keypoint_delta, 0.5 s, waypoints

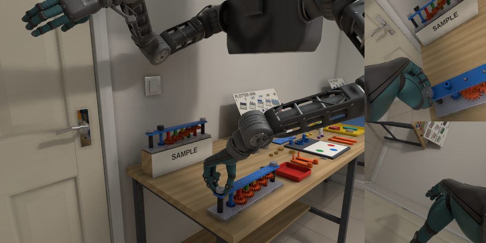R -322 -84 663, -87 44 21, -16 15 -97, 96, tips 15 -12 123, 21 106 124, 4 106 125, -13 107 122. L 103 359 672, 0 100 0, 77 0 -64, 23, tips 15 -27 125, 24 -64 125, 7 -64 126, -10 -40 66. Base. Camera 451, 0 23 97, 100 2 0

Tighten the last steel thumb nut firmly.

R500500500 L500501500486500512515500487t505458479i496524491m499519490r500500495
